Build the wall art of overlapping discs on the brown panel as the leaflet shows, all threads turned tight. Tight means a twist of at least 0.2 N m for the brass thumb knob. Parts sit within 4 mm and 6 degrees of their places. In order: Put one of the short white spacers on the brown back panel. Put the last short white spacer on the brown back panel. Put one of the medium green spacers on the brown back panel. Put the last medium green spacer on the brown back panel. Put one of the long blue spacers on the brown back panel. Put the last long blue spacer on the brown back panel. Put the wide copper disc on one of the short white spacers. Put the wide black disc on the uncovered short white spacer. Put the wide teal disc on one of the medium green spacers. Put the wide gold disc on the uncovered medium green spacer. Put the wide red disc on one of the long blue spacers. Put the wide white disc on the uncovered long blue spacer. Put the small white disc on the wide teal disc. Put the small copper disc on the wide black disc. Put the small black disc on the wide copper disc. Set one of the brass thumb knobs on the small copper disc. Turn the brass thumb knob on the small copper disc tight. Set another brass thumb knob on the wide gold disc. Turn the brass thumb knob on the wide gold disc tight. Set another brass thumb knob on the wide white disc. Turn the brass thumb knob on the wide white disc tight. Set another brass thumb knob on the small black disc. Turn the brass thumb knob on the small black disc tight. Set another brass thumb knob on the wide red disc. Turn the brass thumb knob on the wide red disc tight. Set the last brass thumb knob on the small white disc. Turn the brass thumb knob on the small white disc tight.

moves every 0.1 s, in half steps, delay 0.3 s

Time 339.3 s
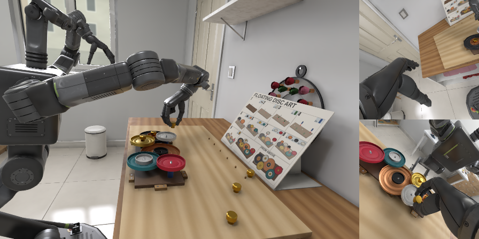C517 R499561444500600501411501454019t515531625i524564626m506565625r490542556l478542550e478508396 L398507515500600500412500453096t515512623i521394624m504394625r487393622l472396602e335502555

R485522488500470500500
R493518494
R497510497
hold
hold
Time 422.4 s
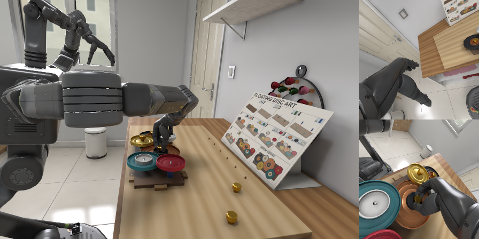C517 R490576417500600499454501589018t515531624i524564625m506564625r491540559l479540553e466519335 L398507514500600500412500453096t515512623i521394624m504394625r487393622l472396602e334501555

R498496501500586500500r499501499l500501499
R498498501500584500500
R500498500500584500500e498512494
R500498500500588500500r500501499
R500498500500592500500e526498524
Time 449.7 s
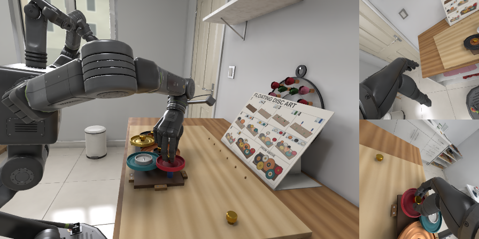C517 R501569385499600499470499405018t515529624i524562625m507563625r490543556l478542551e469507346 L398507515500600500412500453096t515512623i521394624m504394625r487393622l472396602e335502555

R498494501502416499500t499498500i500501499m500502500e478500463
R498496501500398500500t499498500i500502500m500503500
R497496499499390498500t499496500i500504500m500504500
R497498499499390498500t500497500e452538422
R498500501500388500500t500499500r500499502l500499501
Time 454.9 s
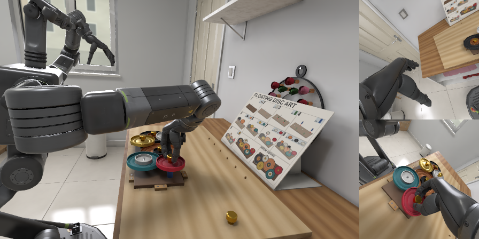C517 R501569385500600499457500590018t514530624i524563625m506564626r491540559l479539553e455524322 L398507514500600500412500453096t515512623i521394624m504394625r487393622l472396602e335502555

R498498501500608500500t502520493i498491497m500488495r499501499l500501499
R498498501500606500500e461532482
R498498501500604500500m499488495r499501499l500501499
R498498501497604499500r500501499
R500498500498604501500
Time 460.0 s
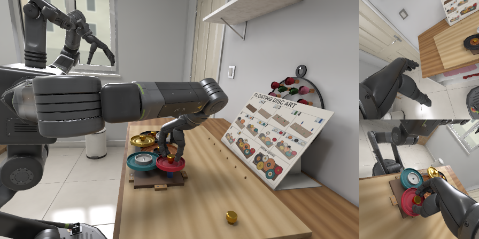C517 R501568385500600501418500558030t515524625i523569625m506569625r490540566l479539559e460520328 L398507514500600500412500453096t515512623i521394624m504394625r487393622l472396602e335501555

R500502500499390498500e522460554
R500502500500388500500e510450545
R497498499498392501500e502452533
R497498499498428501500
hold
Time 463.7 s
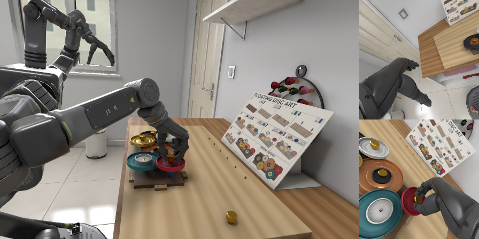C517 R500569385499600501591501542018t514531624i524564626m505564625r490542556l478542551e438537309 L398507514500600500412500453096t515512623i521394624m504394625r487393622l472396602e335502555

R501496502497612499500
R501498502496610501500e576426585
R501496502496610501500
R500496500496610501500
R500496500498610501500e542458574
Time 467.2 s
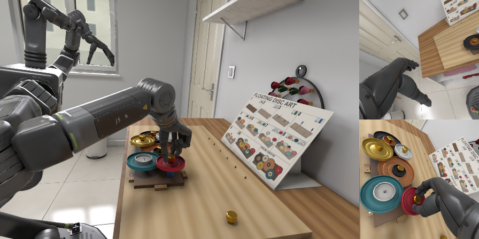C517 R500568385500600499543501590030t515525625i524570626m507569625r490540566l479539559e438538310 L398507514500600500412500453096t515512623i521394624m504394625r487393622l472396602e335502555

R501498502500390500500e569440560
R501498502500388500500
R501498502500388500500
R499500503498390501500e563464577
R499498503498388501500
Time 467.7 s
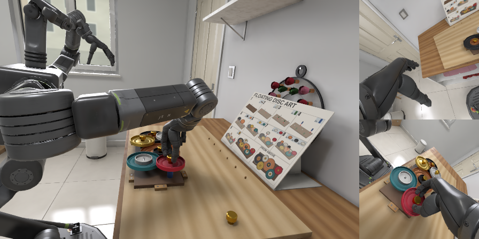C517 R501568385500600500448500586030t515525625i524570626m507569625r490540566l479539559e453525320 L398507514500600500412500453096t515512623i521394624m504394625r487393622l472396602e335502555

R501498502499388498500e541474566
R500502500500390500500
R498502501497390499500e522462554
R498502501497390499500e510450545
R498498501499390498500e502450533
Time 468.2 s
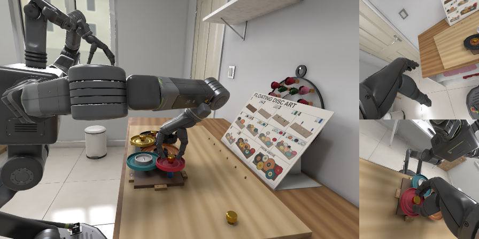C517 R501568385501600501400501504030t515525625i524570626m507569625r490540566l479539559e468517338 L398507514500600500412500453096t515512623i521394624m504394625r487393622l472396602e335502555

R498498501498424501500
R498498501498466501500
hold
hold
hold
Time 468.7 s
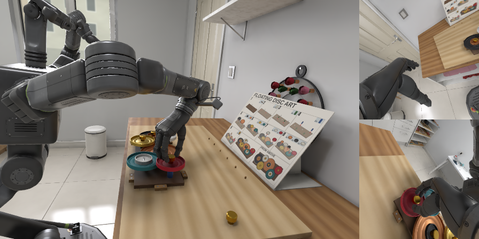C517 R501569386500600500429500430030t515525625i524570626m507569625r490540566l479539559e470508347 L398507515500600500412500453096t515512623i521394624m504394625r487393622l472396602e335502555

hold
Rt500503500i499497500m500499500
R499500498502504499500t500506500i499494500m500495500
R499500498502512499500
R499500498500522500500t500505500i500494500m500495500
R500498500500542500500t500500499i500499499m500495500e500500500
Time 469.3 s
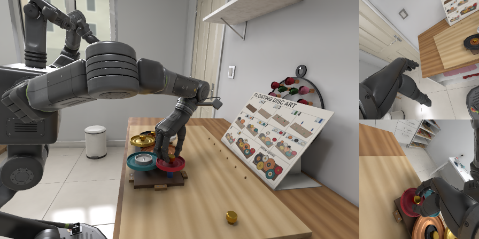C517 R501569386500600500429500429027t515526625i524568626m506568625r490540566l479539559e471508348 L398507515500600500412500453096t515512623i521394624m504394625r487393622l472396602e335502555

R500498500500564500500t501505498i500497499m500499499
R499498498500586500500t502513496i499494498m499496498r500501498l500500499
R499500498500600500500t503520494i499490497m499492496r500500497l501500497
R499498498500608500500t503522493i498489497m499491496
R497498499500610500500r500500497l501501497e469540435
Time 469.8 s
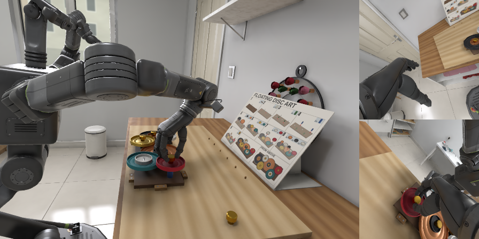C517 R501569385500600500408500460021t514528624i524564625m507564625r490540566l479539559e470508347 L398507515500600500412500453096t515512623i521394624m504394625r487393622l472396602e335502555

R497498499502610499500t504520494r500500497l501501497
R497498499502610499500r500500497e449550421
R497498499500610500500r500500497l500500498
R497498499500608500500
R497498499499608498500r500501497l500500498
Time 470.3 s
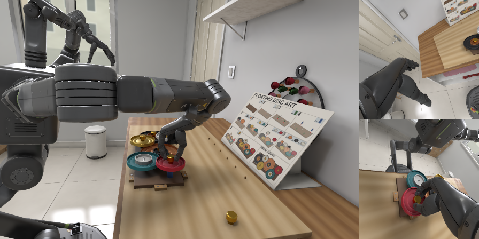C517 R501569385500600500414500551018t514530624i524563625m506564625r490540561l479540555e464517333 L398507514500600500412500453096t515512623i521394624m504394625r487393622l472396602e335501555

R496498500499610498500
R496498501499610498500
R498498501502610499500m500491497r499501498l500501499
R498498501501608497500
R498498501499604498500e462536484
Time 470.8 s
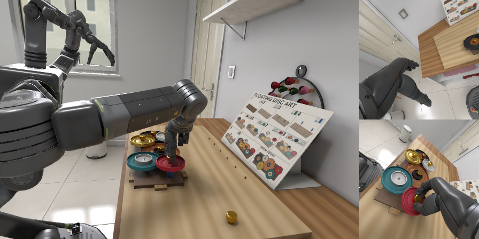C517 R501569385500600499493501600018t514531624i524564626m505564625r491541558l479540552e448529316 L398507514500600500412500453096t515512623i521394624m504394625r487393622l472396602e335502555

R499498503497604499500
R499498503498606501500i498488496m500490496r500502499l500501499
R499498503499606498500
R499498503499606498500
R499498503498606501500
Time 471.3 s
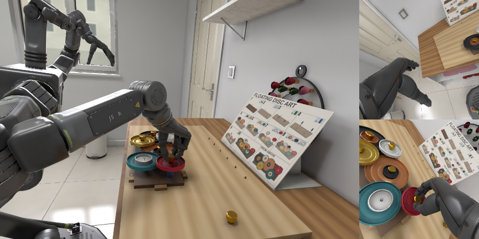C517 R500569385499600500577501564018t514531624i524564626m505564625r490542556l479541551e437539309 L398507514500600500412500453096t515512623i521394624m504394625r487393622l472396602e335502555

R501498502498608501500e574436549
R501498502498610501500e579422564
R501498502500610500500
R500498500498612501500e573430582
R500498500498610501500
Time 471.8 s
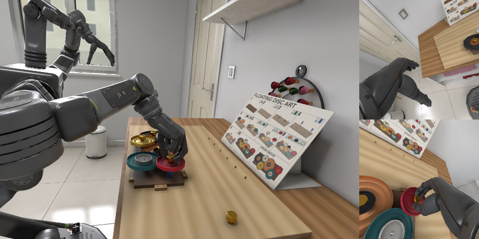C517 R500569385499600500597501476018t515531624i524564626m505564625r490543556l478542550e448530315 L398507514500600500412500453096t515512623i521394624m504394625r487393622l472396602e335502555

R500498500498610501500e553454580
R500498500500610500500e540456573
R500496500500610500500e528454564
R499496498500610500500e520462554
R499496498500578500500
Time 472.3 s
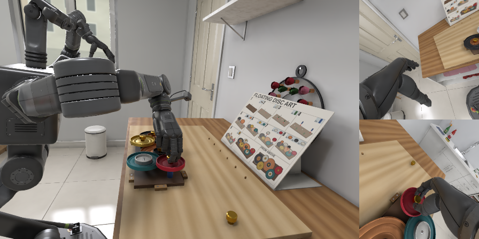C517 R501569385500600500534500406018t515531624i524564625m505563625r490543556l478542550e465514335 L398507515500600500412500453096t515512623i521394624m504394625r487393622l472396602e335502555

R499496498500536500500
hold
hold
hold
R499498498500494500500t502513497i499492498m500495498
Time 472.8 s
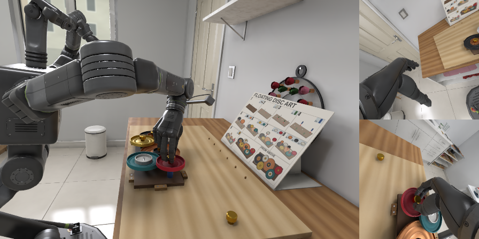C517 R501569385500600500470500404018t515530624i524564625m505563625r490543556l478542550e469507345 L398507515500600500412500453096t515512623i521394624m504394625r487393622l472396602e335502555

R499496498500484500500t500503499i500498499m500499499
R497494499500464500500t500499500i500501500m500501500
R500494500500442500500t500499500i500502500m500502500e487492481
R498494501500416500500t500499500i500502500m500502500
R497496499500400500500t500498500i500503500m500503500
R497498499500392500500t500496499i500504500m500504500r500499502l500499501
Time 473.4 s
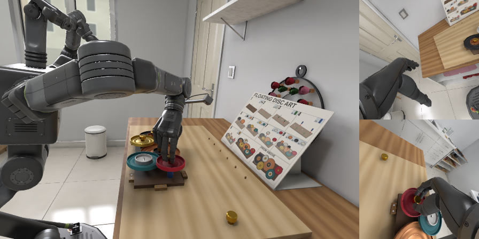C517 R501569385500600500482500402021t515528625i524564625m505564625r490543556l478542550e469508344 L398507515500600500412500453096t515512623i521394624m504394625r487393622l472396602e335502555

R497498499500390500500r500496503l501498505e452536422
R498498501500388500500t500498500m501502500r500499505l500499504
R498498501502388499500r500499504l501498504e436588413
R499498498502390499500r500500506l500499504
R499500496500392500500r500499505l501499504
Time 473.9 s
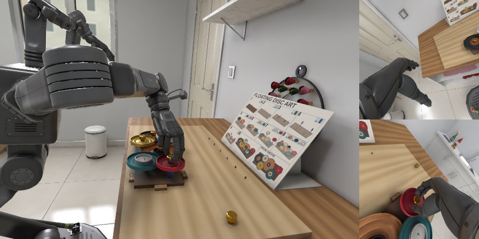C517 R501569385499600500563501422029t515525624i524569625m505569625r490542557l478541552e461511331 L398507514500600500412500453096t515512623i521394624m504394625r487393622l472396602e335502555

R499498498499392498500r500500504
R500498500502392499500r500500502
R500498500502394499500l500500501
R502500499502394499500
R502500499501394502500
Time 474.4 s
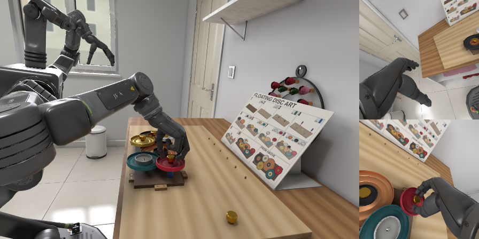C517 R500568385499600499600501508030t515524625i524569625m506569625r490540565l479539559e443533312 L398507514500600500412500453096t515512623i521394624m504394625r487393622l472396602e335502555

R503498501501394502500
R501498502501392502500
R503498501503390501500
R503498501502388499500
R501498502500388500500
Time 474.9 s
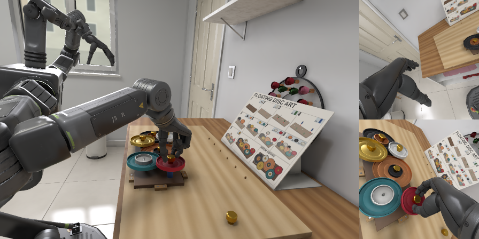C517 R500568385500600499552501585030t515524625i524569625m506569625r490540566l479539559e438538310 L398507514500600500412500453096t515512623i521394624m504394625r487393622l472396602e335502555

R501498502500388500500e569438560
R501498504500390500500
R501496502500390500500
R499500503500388500500e562466575
R499498503500388500500
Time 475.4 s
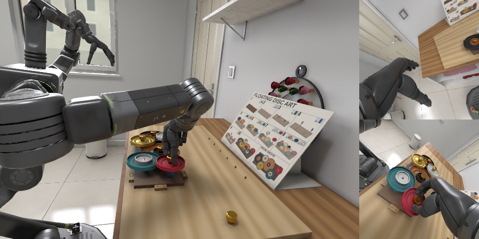C517 R501569385500600500459500591030t515524625i524569625m506569625r490540566l479539559e453526320 L398507514500600500412500453096t515512623i521394624m504394625r487393622l472396602e335502555

R501498502497390499500e545474569
R498500501497390499500
R498502501497388499500e525466555
R498504501499388498500e511448547
R500498500499390498500e503448537
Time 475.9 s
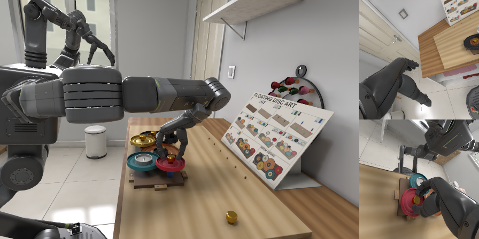C517 R501568385500600501401500517030t515524625i524569625m506569625r490540566l479539559e467517337 L398507514500600500412500453096t515512623i521394624m504394625r487393622l472396602e335502555

R498496501498420501500
R497498499498464501500
hold
hold
R500498500500500500500
